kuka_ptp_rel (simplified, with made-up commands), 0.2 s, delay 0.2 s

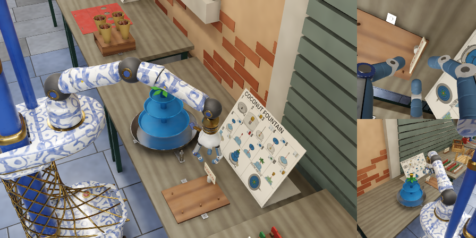R joints 34 63 -17 51 16 68 -42, 531 -414 887, 0 -1 -100, 99 -11 0, 41, tips 0 -28 146, 25 14 147, -24 14 147. Torso joints 541. Base. Camera -23 -1359 2046, 31 69 -66, 91 -41 0

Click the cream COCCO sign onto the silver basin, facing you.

PTP_REL {A1 0.44, A2 0.85, A3 0.27, A4 -1.51, A5 -0.19, A6 0.73, A7 -1.04}
GRIP(40.9)
